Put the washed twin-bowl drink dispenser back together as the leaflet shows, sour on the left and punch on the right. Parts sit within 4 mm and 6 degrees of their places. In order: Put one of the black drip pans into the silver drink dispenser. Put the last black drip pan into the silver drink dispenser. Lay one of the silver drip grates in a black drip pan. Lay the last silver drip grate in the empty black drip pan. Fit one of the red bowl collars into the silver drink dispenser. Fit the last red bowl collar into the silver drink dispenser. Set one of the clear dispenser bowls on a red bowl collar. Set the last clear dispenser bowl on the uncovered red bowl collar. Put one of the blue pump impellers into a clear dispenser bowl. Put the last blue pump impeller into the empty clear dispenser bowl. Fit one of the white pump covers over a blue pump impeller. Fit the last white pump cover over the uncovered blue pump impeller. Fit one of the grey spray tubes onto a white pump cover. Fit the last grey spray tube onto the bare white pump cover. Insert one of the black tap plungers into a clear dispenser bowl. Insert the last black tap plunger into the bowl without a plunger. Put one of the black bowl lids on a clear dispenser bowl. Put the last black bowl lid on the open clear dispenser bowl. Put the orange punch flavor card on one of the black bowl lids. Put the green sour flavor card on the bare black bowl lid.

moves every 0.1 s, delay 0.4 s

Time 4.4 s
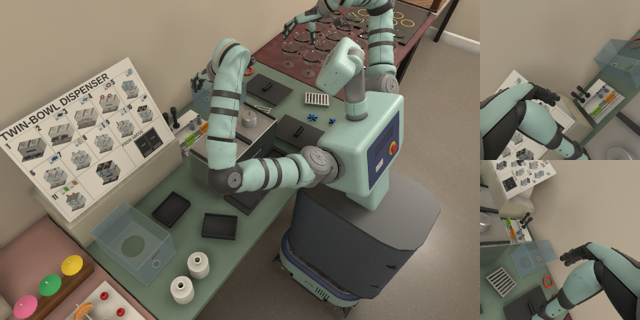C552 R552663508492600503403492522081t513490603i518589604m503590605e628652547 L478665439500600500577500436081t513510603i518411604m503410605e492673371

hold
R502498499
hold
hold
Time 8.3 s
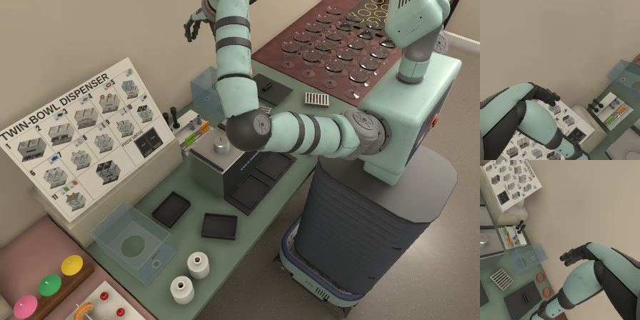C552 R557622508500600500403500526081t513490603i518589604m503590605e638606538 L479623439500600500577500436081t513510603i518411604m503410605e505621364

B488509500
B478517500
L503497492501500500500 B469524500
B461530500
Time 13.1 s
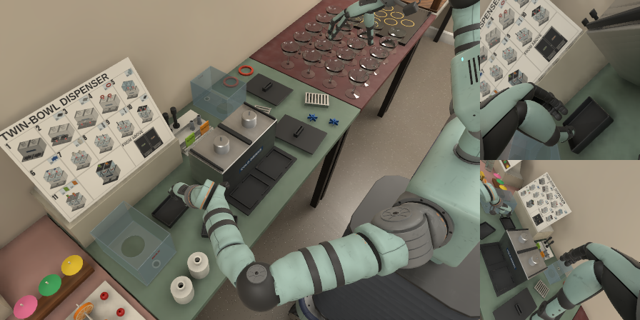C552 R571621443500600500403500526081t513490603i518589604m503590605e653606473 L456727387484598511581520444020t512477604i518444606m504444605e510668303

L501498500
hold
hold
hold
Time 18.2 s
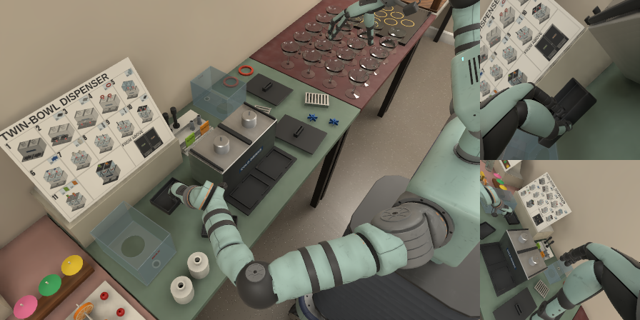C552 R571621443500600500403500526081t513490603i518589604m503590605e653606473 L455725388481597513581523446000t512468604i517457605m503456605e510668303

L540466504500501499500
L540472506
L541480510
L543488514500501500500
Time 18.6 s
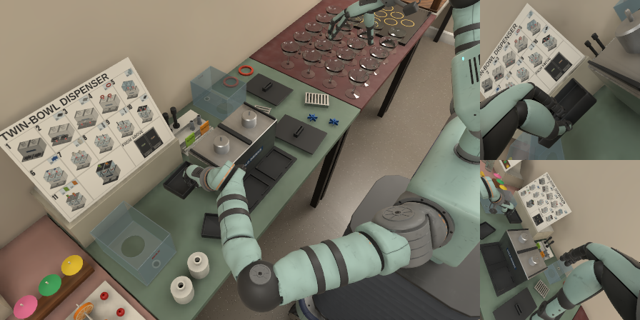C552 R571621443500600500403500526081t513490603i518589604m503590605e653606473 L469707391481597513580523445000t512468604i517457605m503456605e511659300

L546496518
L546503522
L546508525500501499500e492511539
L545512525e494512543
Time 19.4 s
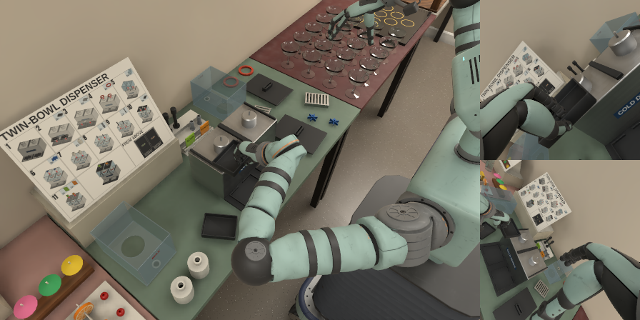C552 R571621443500600500403500526081t513490603i518589604m503590605e653606473 L506697403482597514579523443000t512468604i517457605m503456605e507657313

L539520525500501500500
L537522524
L532522521
L522522517
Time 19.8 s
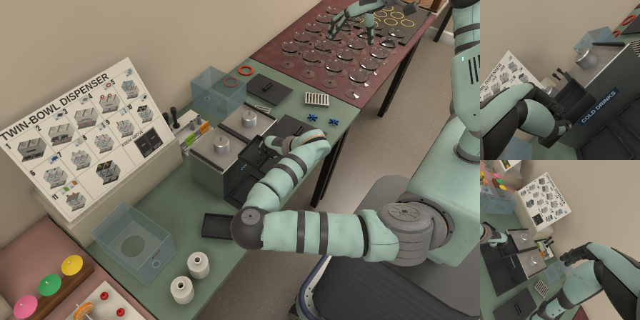C552 R571621444500600500403500526081t513490603i518589604m503590605e653606473 L525704415482597514578523442000t512468604i517457605m503456605e508665334

L511525513e511515513
L503530510501501499500e507514505
L498534509e506515502
L494538509500501500500e507516501
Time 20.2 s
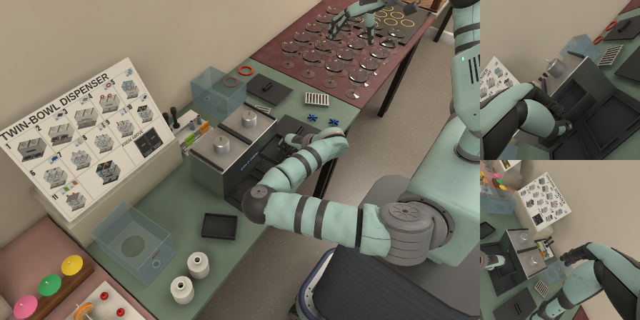C552 R571621444500600500403500526081t513490603i518589604m503590605e653606473 L540715426482597513578523441000t512468604i517457605m503456605e514674353

L494534508e507513502
L495525506t500490497m501503499e505509501
L497514503e503505501
L499505500
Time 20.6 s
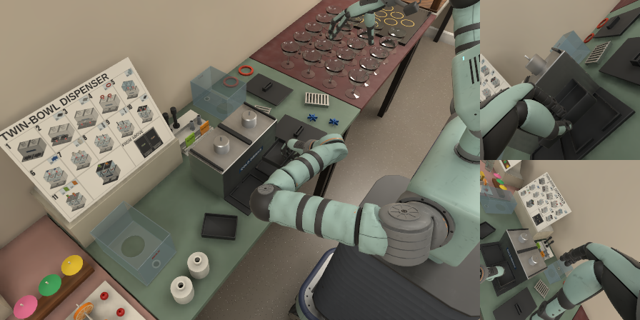C552 R571622444500600500403500526081t513490603i518589604m503590605e653606473 L543728432482597514577522441000t512468604i517457605m503456605e518681357

hold
hold
hold
hold
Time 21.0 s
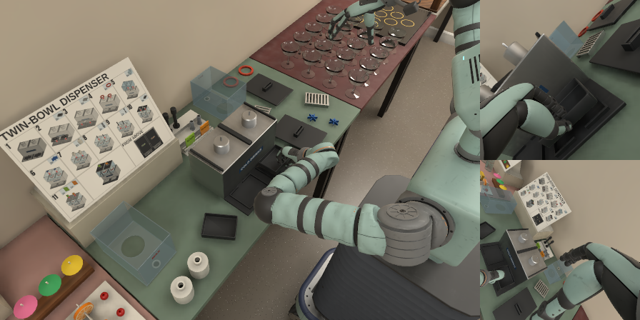C552 R571621444500600500403500526081t513490603i518589604m503590605e653606473 L541740435482597514577522440000t512467604i517457605m504455606e521686358

hold
L500498498
hold
hold
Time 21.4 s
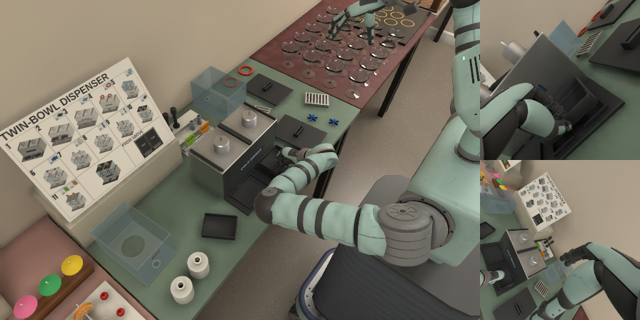C552 R571621444500600500403500526081t513490603i518589604m503590605e653606473 L541741435482597514577522440000t512467604i517457605m504455606e521686358

hold
L500499499501499502500
L501499499502498503500
L501500499502497504500
L501501499502497505500
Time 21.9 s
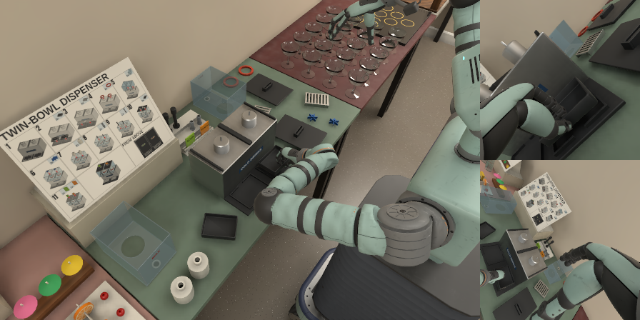C552 R571621444500600500403500526081t513490603i518589604m503590605e653606474 L540741435482597514577522440000t512467604i517457605m504455606e521686358

L501503499502497504500m500505498
L501505499501498503500
hold
hold
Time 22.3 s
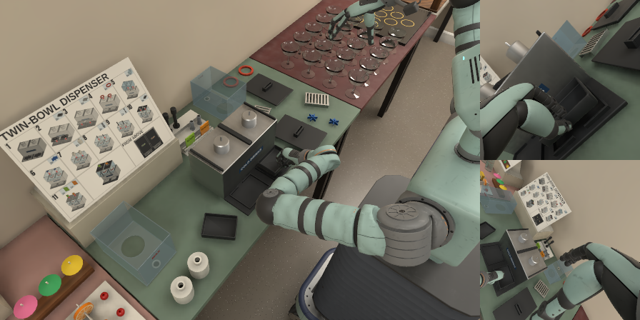C552 R571621444500600500403500526081t513490603i518589604m503590605e653606474 L540741435477596515578527443000t512467604i517457605m504455606e522688358

hold
L501499499
L501499500500501500500
L500500500
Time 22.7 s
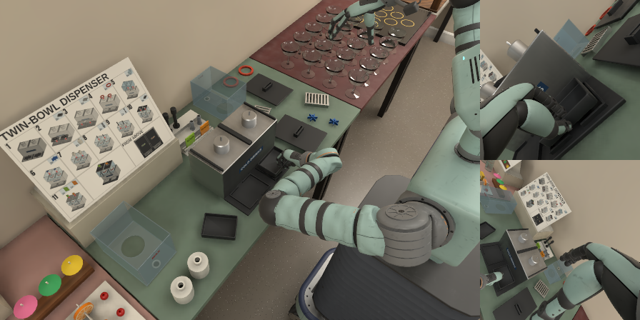C552 R571621444500600500403500526081t513490603i518589604m503590605e653606473 L540743435473595516578531446000t512467604i517457605m504456606e524691359

L500502499
L501503499
L501503499
L500503499t502490496i500507497
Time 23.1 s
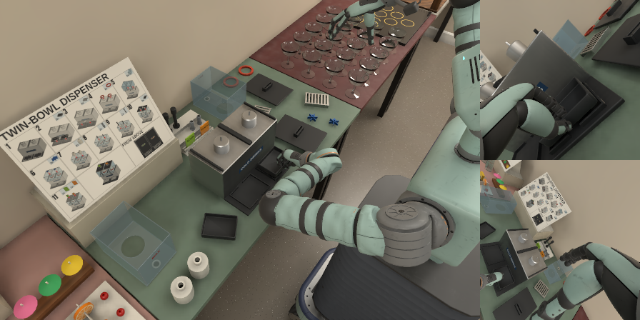C552 R571621444500600500403500526081t513490603i518589604m503590605e653606473 L540744435473595516578531445000t512467604i517457605m504456606e524690359

hold
hold
hold
Lt501495499i500504499m500502499
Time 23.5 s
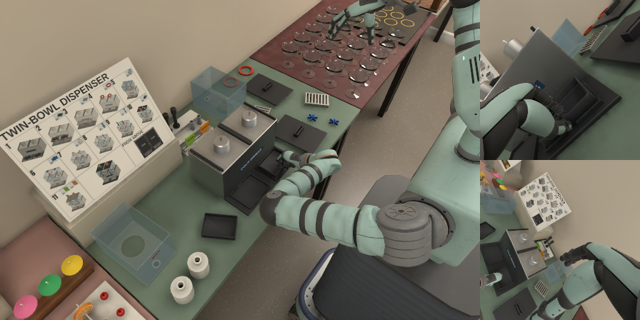C552 R571621444500600500403500526081t513490603i518589604m503590605e653606474 L540746435474595516578531445000t512467604i517457605m504456606e525691359

Lt499500500i499500500m500500501
Lt500501500i500499500m500499500
Lt500501500i500498500m500498500
Lt500502499i500498499m500497499
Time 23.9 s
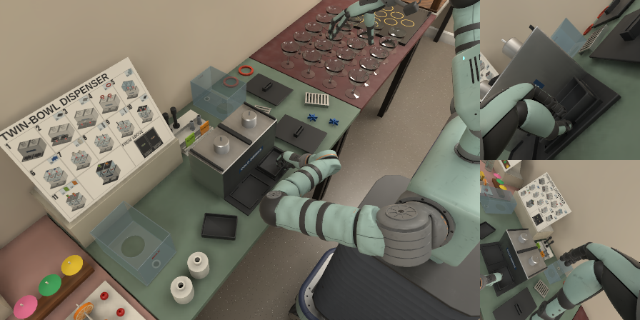C552 R571621444500600500403500526081t513490603i518589604m503590605e653606474 L540746435474595516578531445000t512467604i518457605m504456606e525691359

Lt500503500i500497500m500497500
Lt500507500i500492500m500492500
Lt500505500
Lt501502500m500496499
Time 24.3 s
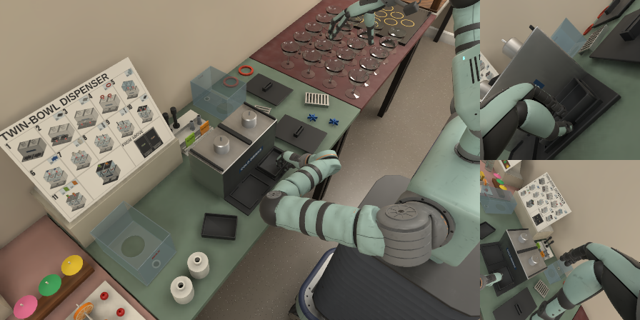C552 R571621444500600500403500526081t513490603i518589604m503590605e653606474 L540746435474595516578531445003t512470604i518455606m503454606e525691359

hold
hold
hold
hold
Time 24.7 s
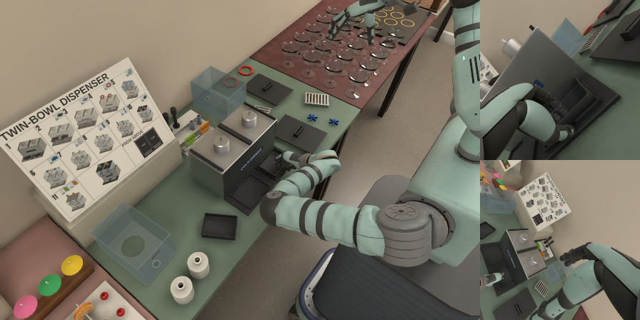C552 R571621444500600500403500526081t513490603i518589604m503590605e653606473 L540746435474595516578531445015t512475604i518448605m503447606e525691359

hold
L501494499
L501487499e497493502
L501479498e495490502
L503472498e496491501
L506464498e496491501
L507455496e495488502
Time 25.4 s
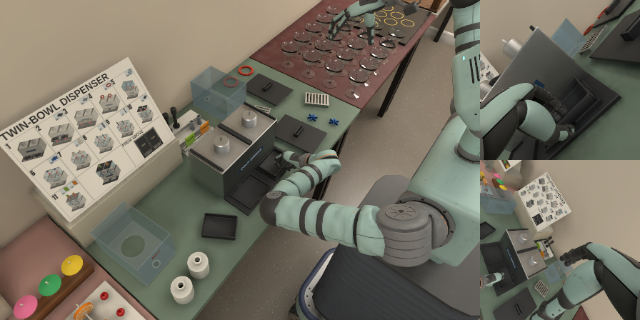C552 R571621444500600500403500526081t513490603i518589604m503590605e653606473 L540745435474595516578531445015t513474604i518447605m503447605e525691359

L504450493500502500500t500501500e491484499
L499449489499505500500e486477492
L493452486499508500500e482472485
L487458483500509500500e480471475
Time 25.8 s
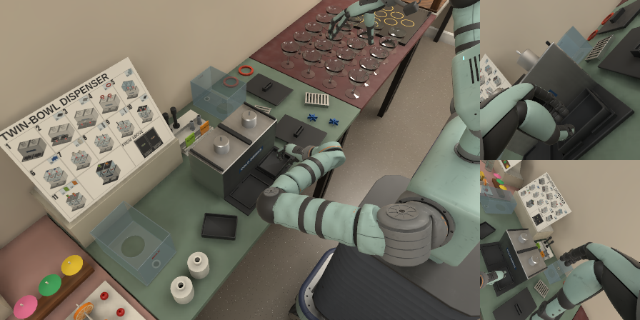C552 R571621444500600500403500526081t513490603i518589604m503590605e653606473 L542734435474595516578531445015t513474604i518447605m503447605e522687359

L479464480500510499500
L470467478499512499500
L463473476499514499500
L458477476499515499500
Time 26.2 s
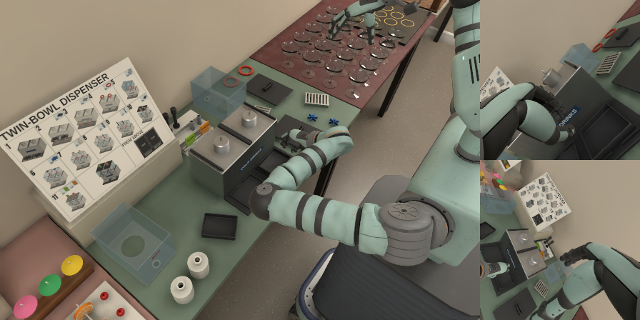C552 R571621444500600500403500526081t513490603i518589604m503590605e653606473 L541712431475595517573530439016t513475604i518447605m503447605e516677356

L456482475499516499500
L455488474499517499500
L457495474499517499500
L460502473499516499500
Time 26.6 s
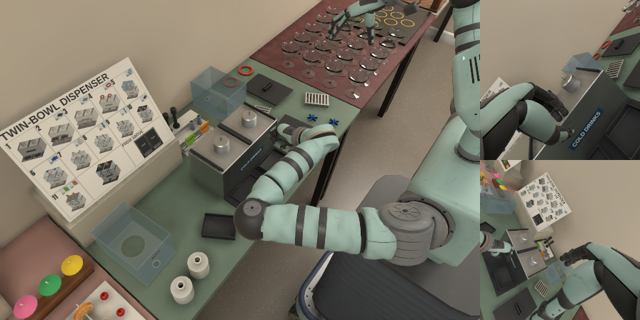C552 R571622444500600500403500526081t513490603i518589604m503590605e653606474 L529698422480596521561528426016t513475604i518447605m503446605e508665335

L465510472499515500500
L471516471500515500500
L478524469499515499500
L484531467499515500500
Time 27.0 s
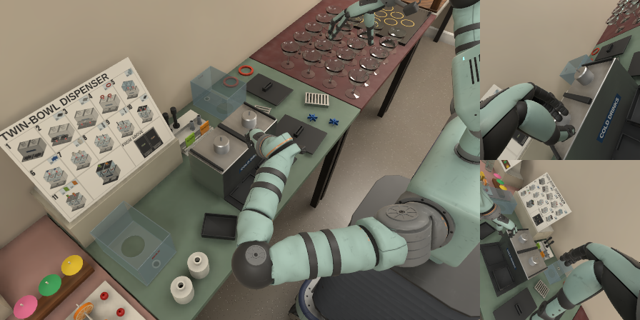C552 R571621443500600500403500526081t513490603i518589604m503590605e653606474 L509693411488597523542526413016t513475604i518447605m503446605e509657307

L489536467499515500500
L492539468499514500500
L494539468499513500500
L494540468499513500500
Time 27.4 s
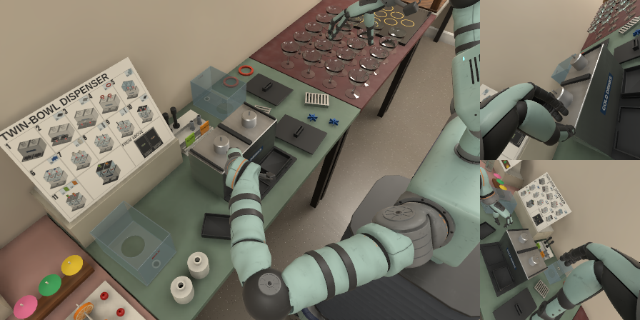C552 R571621443500600500403500526081t513490603i518589604m503590605e653606474 L496701397494597524521524405016t513475604i518447605m503446605e514654293

L492537468499510500500
L488533469499506501500
L487526475499503501500
L490517483
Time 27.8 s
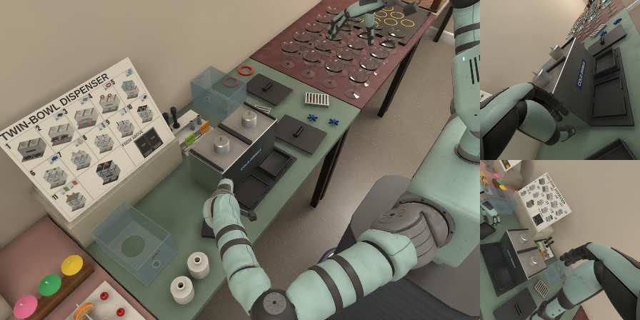C552 R571621443500600500403500526081t513490603i518589604m503590605e653606474 L491719383500597523501523403016t513475604i518446605m503446605e517660286

L494509490
L498502496
hold
hold
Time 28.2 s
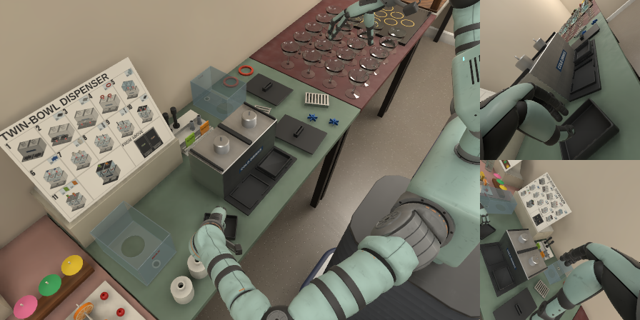C552 R571621443500600500403500526081t513490603i518589604m503590605e653606474 L486734370502597523491523403016t513475604i518447605m503446605e520670283

hold
hold
hold
L502498501
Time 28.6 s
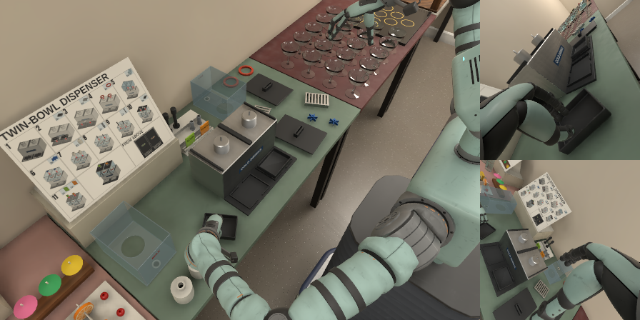C552 R571621443500600500403500526081t513490603i518589604m503590605e653606474 L484737367502597522491522403016t513475604i518446605m503446605e521672282

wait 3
L501505500501501500500t500502500i500498500m500498500
L500512501
L501518501e498512507
L501520500
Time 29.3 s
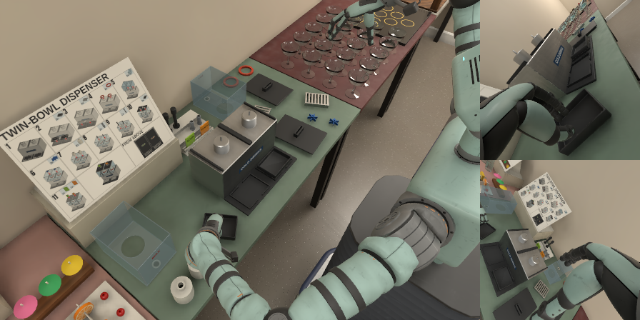C552 R571621443500600500403500526081t513490603i518589604m503590605e653606474 L484737367502598522491522403016t513475604i518447605m503446605e521672282

L501516500
L502511500
L502506500
hold
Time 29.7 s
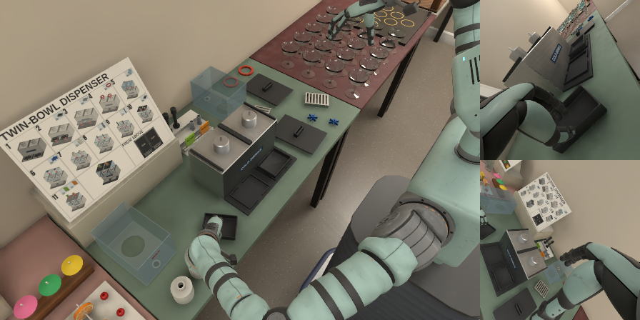C552 R571621443500600500403500526081t513490603i518589604m503590605e653606474 L484742367502597523490523403020t513477604i518445605m503445605e521676284

hold
hold
Lt500495500i500506500m500505500
L500498500
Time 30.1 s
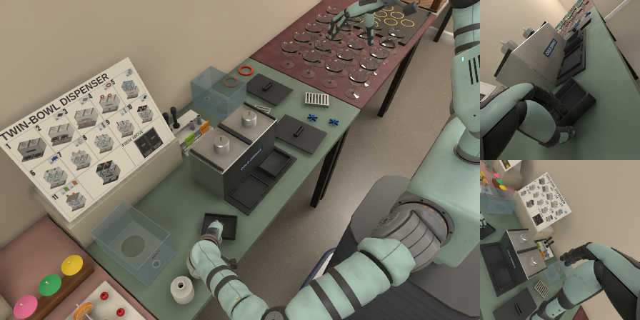C552 R571621443500600500403500526081t513490603i518589604m503590605e653606473 L484748367502597523490523403020t513477604i518445605m503445605e521680285

Li500506500m500505500
Lt500496500i500506500m500505500
Li500506500m500505500
Lt500497500i500507499m500505500
Lt500496500m500505500
